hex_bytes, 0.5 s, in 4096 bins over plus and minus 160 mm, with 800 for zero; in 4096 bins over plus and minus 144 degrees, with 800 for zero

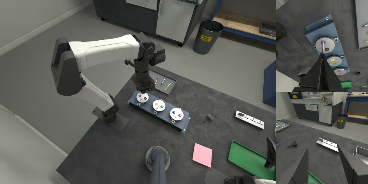R 542 505 125, -5 27 96, 99 -14 9, 75. L 11 515 363, 9 97 -23, 92 1 39, 4. Camera 633, 0 83 56, 100 0 0

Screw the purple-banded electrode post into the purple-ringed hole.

8008008008008008000008008048008378018C6BF3
